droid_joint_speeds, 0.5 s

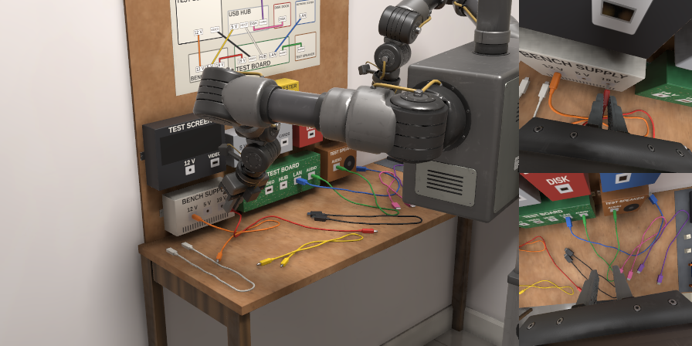R joints 124 36 -119 136 -68 -2 11, 447 -251 215, 26 -3 -97, -9 -100 0, 26. L joints 95 14 -120 94 -47 -30 -25, 643 92 71, 57 -11 -81, -19 -98 0, 10. Torso joints 728. Base. Camera -486 1358 780, 59 -73 -35, -78 -63 -2

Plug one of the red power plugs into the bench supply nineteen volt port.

[-0.01, 0.00, 0.00, -0.01, 0.00, 0.00, -0.01, 0.77, -0.02, -0.03, 0.00, -0.12, 0.03, 0.07, -0.07, 0.95, 0.000, 0.000, 0.000, 0.002]
